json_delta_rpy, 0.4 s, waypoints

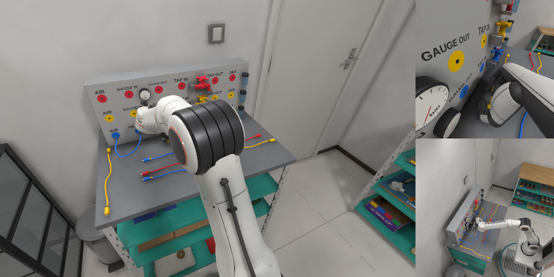R 768 -29 -2, 47 8 -88, 10 -99 -4, 11, tips 25 44 155, 25 89 156, 8 62 105, -14 58 93, -30 56 85. Base. Head -23 38. Camera 21 122 586, 72 -31 -62, -40 -92 0

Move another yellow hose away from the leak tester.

{"arm": {"position": {"x": -43.9, "y": 1.1, "z": -4.0}, "rotation": {"roll": 0.0, "pitch": 0.3, "yaw": 0.0}, "thumb": {"thumb_x": -0.7, "thumb_y": -0.2, "thumb_z": 0.1}, "index": {"index_x": -0.8, "index_y": 0.8, "index_z": 0.8}, "middle": {"middle_x": -0.1, "middle_y": 0.2, "middle_z": 0.3}, "ring": {"ring_x": 0.0, "ring_y": 0.0, "ring_z": 0.1}, "little": {"little_x": 0.2, "little_y": 0.1, "little_z": 0.0}}, "base": {"forward": 0.0, "left": -0.1, "turn_left": 0.0}}
